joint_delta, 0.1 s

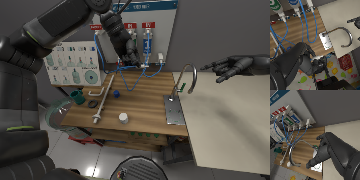R joints -38 121 51 102 -32 41 -146, 525 -157 244, -28 81 -52, 95 15 -28, 72, tips 15 -12 123, 15 106 124, 6 44 74, -10 40 66, -21 39 60. L joints 121 46 -83 98 125 -89 82, 437 102 282, -59 -56 -58, -69 -2 72, 2, tips 18 -34 106, 18 -57 108, 7 -45 63, -10 -44 56, -23 -42 51. Torso joints 182. Base. Head 18 39. Camera 176 26 481, 61 24 -75, 30 -95 -6

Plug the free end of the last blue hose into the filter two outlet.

R500500500500500500500499t500500500i500500500m500500500r500500500l500500500 L506547513473522524569498t502485492i503515490m500500500r500500500l500500500 B500500500
